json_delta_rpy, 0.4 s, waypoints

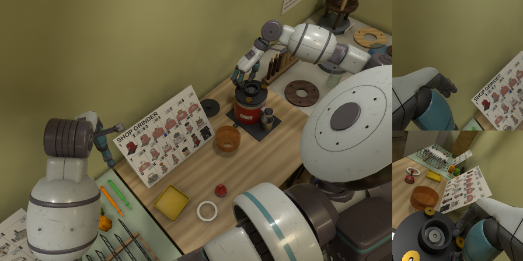R 719 -172 215, 0 4 -100, -2 100 4, 34, tips 21 34 153, 34 84 155, 10 91 156. L 513 479 512, 0 0 -100, -100 0 0, 119, tips 21 14 152, 30 -130 154, 6 -130 154. Base. Camera -3 361 1208, 51 -18 -85, -45 -89 -9

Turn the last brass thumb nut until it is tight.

{"right": {"position": {"x": 6.6, "y": 33.0, "z": -3.0}, "rotation": {"roll": -0.7, "pitch": 0.6, "yaw": -0.4}, "grip": 0.23, "thumb": {"thumb_x": 1.0, "thumb_y": 0.0, "thumb_z": 0.0}, "index": {"index_x": 0.5, "index_y": -2.8, "index_z": -0.6}, "middle": {"middle_x": -1.2, "middle_y": -8.5, "middle_z": -1.9}}, "left": {"position": {"x": 5.2, "y": 1.1, "z": -2.6}, "rotation": {"roll": 0.0, "pitch": 0.2, "yaw": 0.0}}, "base": {"forward": 0.9, "left": 0.0, "turn_left": -0.1}}
